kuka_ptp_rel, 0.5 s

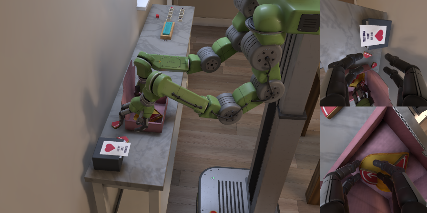R joints -20 9 35 60 133 131 21, 525 -35 34, -1 0 -100, -66 75 1, 28, tips 18 -38 147, 18 6 146, -18 15 149, -18 -40 147. L joints 14 -19 62 82 151 124 -54, 546 258 184, 47 -12 -87, 88 0 47, 49, tips 18 33 147, 18 -32 147, -18 -33 147, -18 33 147. Torso joints 765. Base. Camera 321 1313 1154, 8 -77 -64, -100 -10 0

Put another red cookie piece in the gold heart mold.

R: PTP_REL {A1 0.01, A2 0.44, A3 -1.29, A4 -0.19, A5 1.29, A6 -2.14, A7 0.33}
L: GRIP(50.0)
